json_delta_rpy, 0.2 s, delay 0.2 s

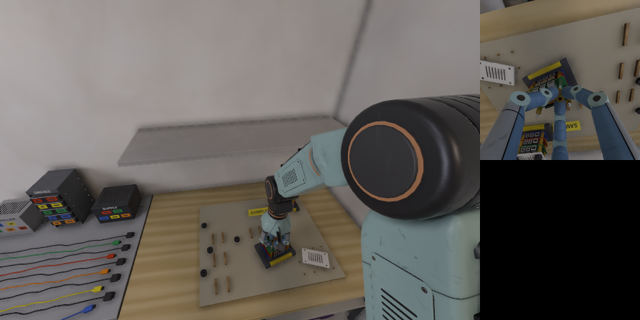R 410 21 137, 1 0 -100, 65 76 0, 8, tips 0 -11 145, 10 5 146, -12 7 146. Base. Camera 56 195 734, 81 -14 -56, -17 -99 0

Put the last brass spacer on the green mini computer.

{"arm": {"position": {"x": 0.2, "y": 0.1, "z": -4.3}, "grip": 0.00}}
